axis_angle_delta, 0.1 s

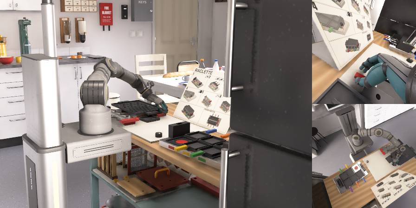R 576 254 902, 47 3 -88, 7 -100 0, 23, tips 13 21 104, 20 57 106, 5 58 105. Base. Camera -612 -1451 1409, 54 81 -22, 83 -56 0

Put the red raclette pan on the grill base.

position: 0.0 0.0 -1.2; gripper: 1.4; thumb: 0.0 0.5 0.0; index: 0.0 -0.6 0.0; middle: 0.0 -0.5 0.0
base: 0.0 0.0 0.0
